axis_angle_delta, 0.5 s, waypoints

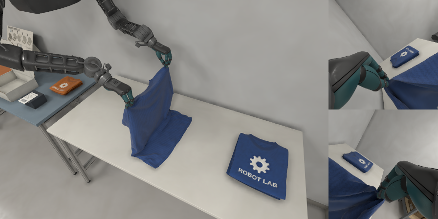R 621 -245 1181, 28 0 -96, 96 0 28, 0, tips 17 40 125, 22 52 126, 8 51 126, -12 47 121. L 630 134 1189, 29 -1 -96, -96 0 -29, 0, tips 16 -45 124, 22 -54 127, 4 -47 124, -13 -47 122. Base. Camera 1049 -747 1745, -32 65 -69, 90 44 0

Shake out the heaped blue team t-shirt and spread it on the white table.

right position: -4.7 0.1 -7.9; rotation: 0.01 1.00 0.01 4.8; thumb: 0.3 4.0 -2.2; index: -0.4 -2.6 -1.3; middle: -0.3 -1.3 -0.7; ring: 0.0 0.0 0.0
left position: -4.7 0.0 -8.0; rotation: 0.00 1.00 0.00 5.1; thumb: 0.4 -3.6 -2.1; index: -0.4 2.7 -1.3; middle: 0.1 0.7 -0.4; ring: 0.0 0.0 0.0
base: 0.0 0.0 0.0
